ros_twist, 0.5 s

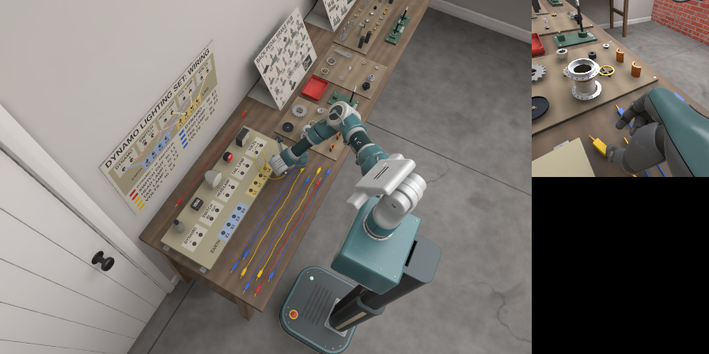R 448 -400 13, 36 -42 -84, -76 -65 0, 13, tips 15 27 124, 15 66 126, 6 43 74, -10 40 66, -21 39 59. Base. Camera 161 444 1482, 21 -41 -89, -87 -49 2

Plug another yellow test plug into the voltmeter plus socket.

twist: {linear: {x: 0.018, y: -0.016, z: -0.007}, angular: {x: 0.00, y: 0.01, z: -0.09}}
gripper: {position: 0.012}
thumb: {thumb_x: 0.000, thumb_y: 0.000, thumb_z: 0.000}
index: {index_x: 0.000, index_y: 0.000, index_z: 0.000}
middle: {middle_x: 0.000, middle_y: 0.000, middle_z: 0.000}
ring: {ring_x: 0.000, ring_y: 0.000, ring_z: 0.000}
little: {little_x: 0.000, little_y: 0.000, little_z: 0.000}
cmd_vel: {linear: {x: 0.000, y: 0.000}, angular: {z: 0.000}}
